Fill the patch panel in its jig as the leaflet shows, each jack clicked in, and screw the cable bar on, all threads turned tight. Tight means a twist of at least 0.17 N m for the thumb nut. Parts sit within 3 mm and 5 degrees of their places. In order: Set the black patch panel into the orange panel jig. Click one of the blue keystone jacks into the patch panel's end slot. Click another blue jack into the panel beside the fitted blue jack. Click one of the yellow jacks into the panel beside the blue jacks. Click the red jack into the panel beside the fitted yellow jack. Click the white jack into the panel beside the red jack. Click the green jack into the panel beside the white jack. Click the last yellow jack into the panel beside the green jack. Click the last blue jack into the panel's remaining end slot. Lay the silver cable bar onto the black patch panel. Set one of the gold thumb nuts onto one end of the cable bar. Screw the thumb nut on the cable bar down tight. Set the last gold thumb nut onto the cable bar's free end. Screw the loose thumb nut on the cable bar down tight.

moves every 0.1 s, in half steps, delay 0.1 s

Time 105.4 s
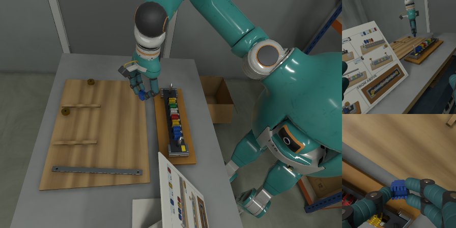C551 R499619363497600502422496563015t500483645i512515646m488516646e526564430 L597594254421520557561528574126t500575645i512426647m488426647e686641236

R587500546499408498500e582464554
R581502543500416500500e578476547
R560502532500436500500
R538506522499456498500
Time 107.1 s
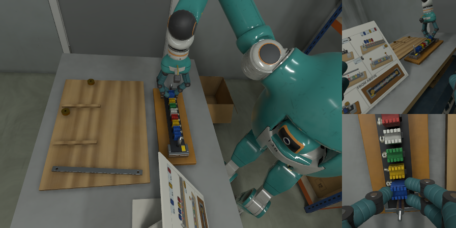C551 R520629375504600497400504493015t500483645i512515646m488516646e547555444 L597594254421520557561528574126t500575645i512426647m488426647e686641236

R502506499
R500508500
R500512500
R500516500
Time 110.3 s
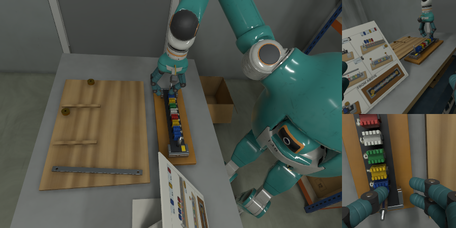C551 R514627374492600500401492494027t500477646i512521647m488521647e546554443 L597594254421520557561528574126t500575645i512426647m488426647e686641236

R502516499
R500520500
R500522500
R498524501t500497502
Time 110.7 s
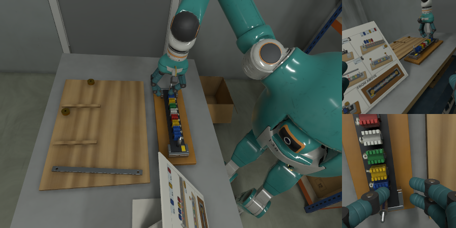C551 R515628374492600500401492494025t500480644i512521647m488521647e545555443 L597594254421520557561528574126t500575645i512426647m488426647e686641236

Rt500496503
Rt500494504
R496514500
R493506500t500492505
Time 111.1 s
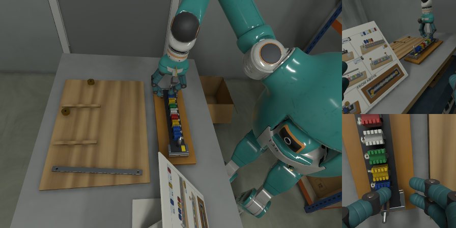C551 R515628374492600500401492494023t500481643i512521647m488521647e545555443 L598594254421520557561528574126t500575645i512426647m488426647e686641236

R493498500
R496492500t500493503
R500490500
R500488500t500499500
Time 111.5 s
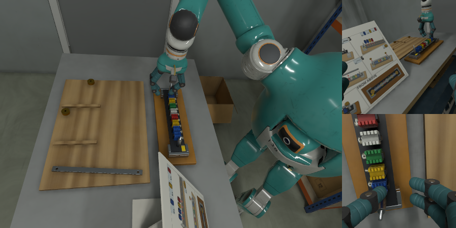C551 R514627374492600500401492494029t500475647i512521647m488521647e546555443 L597594254421520557561528574126t500575645i512426647m488426647e686641236

Rt500503498
Rt500504498
R500500500
hold
Ri500501500
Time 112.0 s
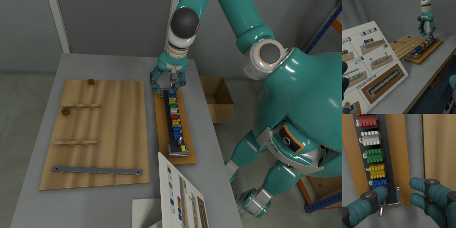C551 R514626374491600500401491494028t500477646i512521647m488521647e546555443 L597594254421520557561528574126t500575645i512426647m488426647e686641236

Rt500493502i500508502m500508502
Rt500478505i500523504m500525505
Rt500462503i500541502m500537503
Rt500458499i500543498m500545498
Rt500468495i500530496
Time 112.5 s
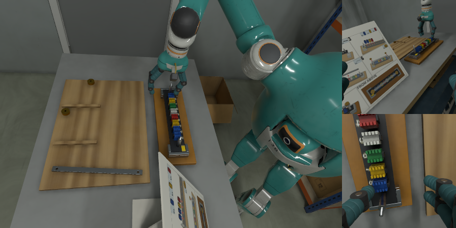C551 R514626374491600500401491494081t500451651i512549651m488548651e546555443 L597594254421520557561528574126t500575645i512426647m488426647e686641236

Rt500482496i500518496
Rt500491497
hold
Rt500501499i500498499m500499499
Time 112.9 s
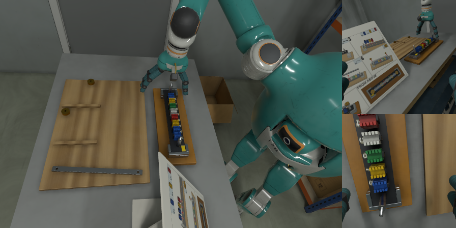C551 R514626374491600500401491494126t500426646i512573647m488573647e546555443 L597594254421520557561528574126t500575645i512426647m488426647e686641236

R495496491500506500500t500511500i500489500m500490500
R487490482500512500500t500512500i500488500m500489500
R473492458500528500500t500512500i500489500m500489500
R458496432501546497500t500508500i500489500m500490500
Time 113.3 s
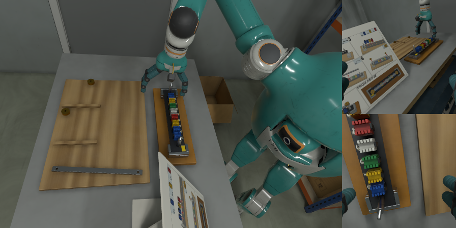C551 R513624372491600500400491498114t500434646i512564647m488565647e544556442 L597594254421520557561528574126t500575645i512426647m488426647e686641236

R444500412500560496500t500506500i500489500m500490500
R438502402498568497500t500505500i500489500m500490500
R436502398499570498500t500505500i500489500m500490500
R436500398497570499500t500507499i500489495m500490498e420574391
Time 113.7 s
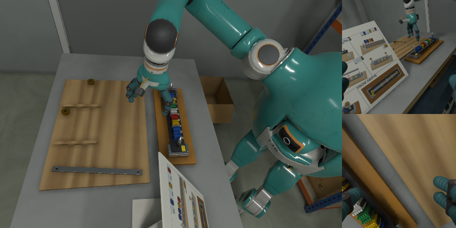C551 R500624352496600503411495545091t500443646i512551647m488552647e522568426 L597594254421521557561528574126t500575645i512426647m488426647e686641236

R438500397497570499500t500508499i500488491m500489494e441556391
R437502396497572499500t500508499i500487485m500489489e452544387
R435514397497572502500t500508497i500488487m500487485e467534385
R436528398497570502500t500509494i500489492m500489489
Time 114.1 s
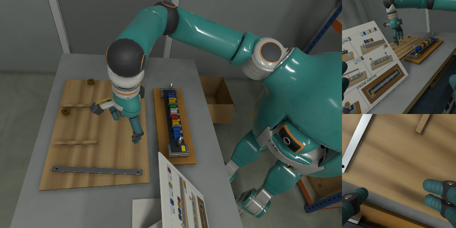C551 R486625330500600503446498584067t500452645i512534636m488538640e507581402 L597594254421521557561528574126t500575645i512426647m488426647e686641236

R440536405495564503500t500509491i500490497m500489493
R446538416495558503500t500512488i500494500m500490498
R460526440497544502500t500511490i500495500m500494500
R474510464498526504500t500509493i500496500m500495500
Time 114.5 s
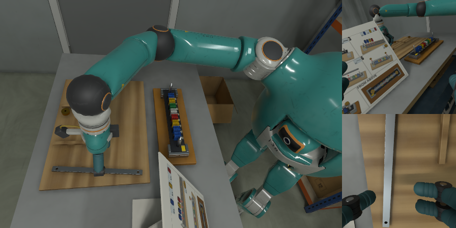C551 R474632311501600501490499599042t500465634i512524631m488525631e504588379 L597594254421521557561528574126t500575645i512426647m488426647e686641236

R486502485498512504500t500506497m500497500
Rt500505499
Rt500505500m500498500
Rt500504500m500499500
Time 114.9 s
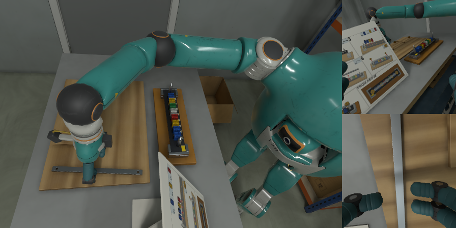C551 R472633308500600500498500600031t500473629i512521631m488521631e505588373 L597594254421520557561528574126t500575645i512426647m488426647e686641236

Rt500502500
R500508500i500498499m500499499
R500520500t500503499i500497499m500497499
R503532501t500501500i500499500m500499500
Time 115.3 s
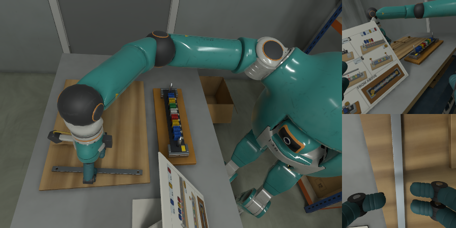C551 R472634308500600500498500600028t500476629i512521631m488521631e505589373 L597594254421520557561528574126t500575645i512426647m488426647e686641236

R504542500t500502500i500501500m500501500
R503534501
R500518500
R500512500
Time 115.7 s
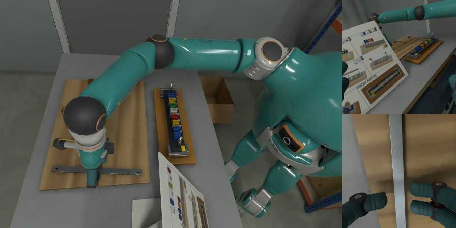C551 R473641308500600500498500600025t500478629i512520630m488520630e504592374 L597594254421520557561528574126t500575645i512426647m488426647e686641236

R500516500
R500518500
R500518500
R500512500
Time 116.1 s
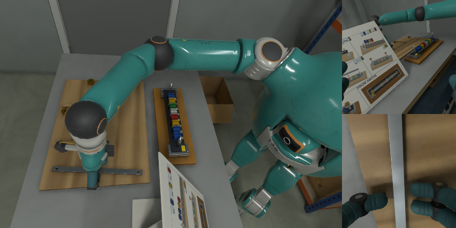C551 R473645308500600500498500600025t500478629i512520630m488521630e504593375 L597594254421520557561528574126t500575645i512426647m488426647e686641236

hold
hold
Rt500505500i500496500m500495500
hold
Ri500496500
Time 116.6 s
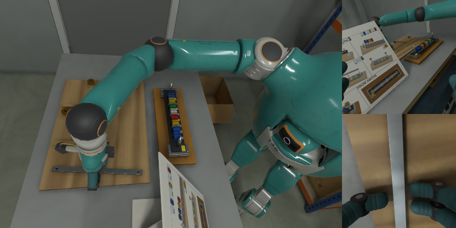C551 R473646308500600500498500600024t500479629i512520630m488520630e504594375 L597594254421520557561528574126t500575645i512426647m488426647e686641236

Rt500503500i500496500m500495500
Rt500502500i500496500m500495500
Rt500503500i500496500
Rt500503500i500496500m500495500
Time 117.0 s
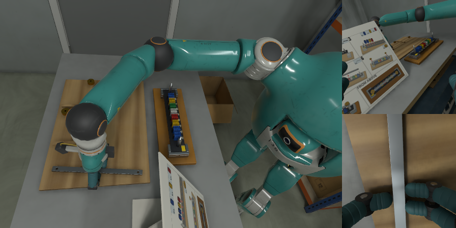C551 R473646308500600500498500600013t500484630i512514630m488514630e504594375 L597594254421520557561528574126t500575645i512426647m488426647e686641236

Rt500504500i500496500m500500501
Rt500499500i500498500m500501500
Rt500501499m500499499
Rt500502498i500498499m500496498
Rt500503498m500497499
Rt500503498i500497499m500497499
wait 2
R502498499m500497499
R502496499
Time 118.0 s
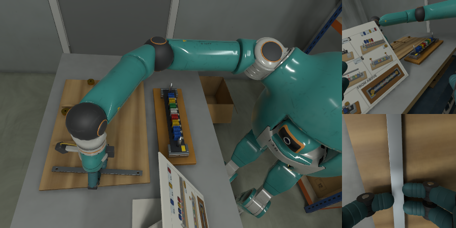C551 R473646308500600500498500600009t500486629i512512631m488512630e504594375 L597594254421520557561528574126t500575645i512426647m488426647e686641236

R500492500
R498488501
R500478500t500504498i500497498m500497499
R501466502501502502500
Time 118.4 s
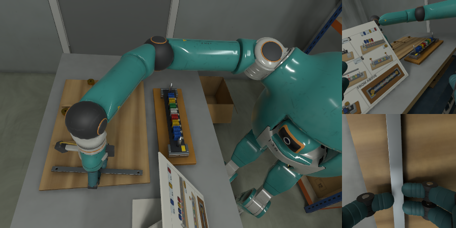C551 R473644308500600500498500600009t500486629i512511630m488511630e504593375 L597594254421520557561528574126t500575645i512426647m488426647e686641236

R506444506501506502500
R512424512500510500500
R525416523499520498500
R538420533499532498500
